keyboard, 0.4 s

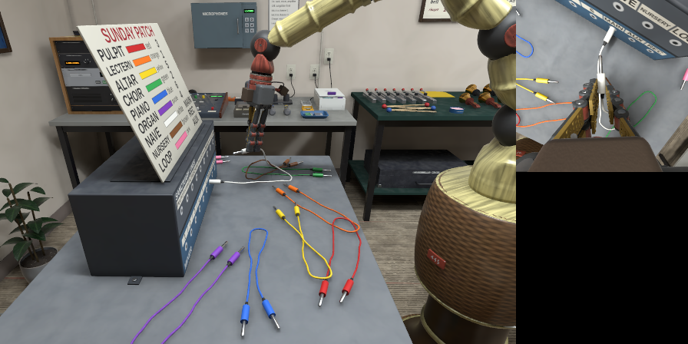R -22 340 929, -15 98 -9, -50 0 87, 12. Base. Camera 494, 0 42 91, 100 1 0

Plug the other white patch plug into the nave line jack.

> a23 r8 s34 e26 x12
